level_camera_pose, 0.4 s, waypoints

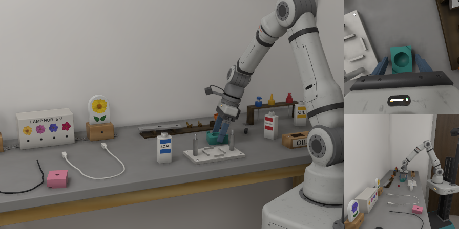R 162 586 1797, -31 95 -4, -12 0 99, 76. Base. Camera 613, 0 27 96, 100 1 0
R541647699469595496488500599076 B500500500

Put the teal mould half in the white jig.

R540647699469595496488500599044
